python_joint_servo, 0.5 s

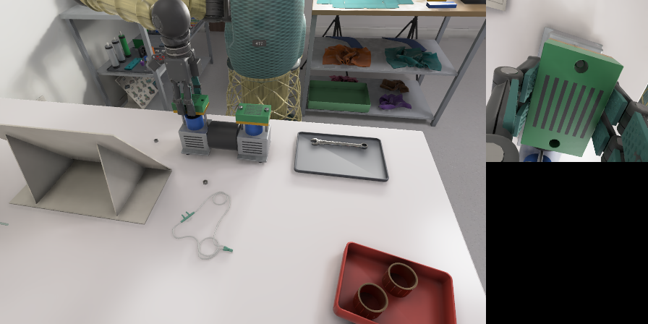R joints 115 41 74 100 109 88 -29, 745 -154 164, 0 0 -100, -100 7 0, 58. Torso joints 433. Base. Camera 1403 111 603, -69 -13 -71, -13 99 -5
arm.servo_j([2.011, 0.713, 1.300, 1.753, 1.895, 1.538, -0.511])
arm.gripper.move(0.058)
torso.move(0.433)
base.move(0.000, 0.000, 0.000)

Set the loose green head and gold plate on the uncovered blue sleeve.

arm.servo_j([2.005, 0.714, 1.296, 1.756, 1.889, 1.530, -0.509])
arm.gripper.move(0.048)
